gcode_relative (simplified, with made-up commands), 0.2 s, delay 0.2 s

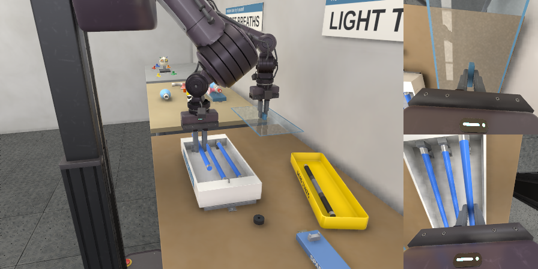R 245 -33 103, 0 0 -100, -100 0 0, 14. L 562 216 108, 0 0 -100, 100 -1 0, 12. Base. Camera 98 -844 483, 17 91 -38, 98 -20 -3

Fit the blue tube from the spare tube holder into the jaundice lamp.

T1 G91 G1 X-0.4 Y-0.5 Z-5.7 A0.0 B0.0 C0.0 S0.0
T2 G91 G1 X0.1 Y-0.3 Z0.0 A0.0 B0.0 C0.0 S0.0
